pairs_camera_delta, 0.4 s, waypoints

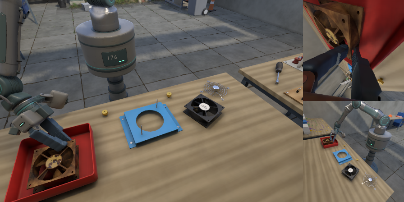R -284 140 521, 64 73 24, -6 -26 96, 15. Camera 503, 1 -73 -68

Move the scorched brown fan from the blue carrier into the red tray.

position x=-1 y=+7 z=+7 rotation rx=-0.5 ry=+0.1 rz=+0.1 grip=-15
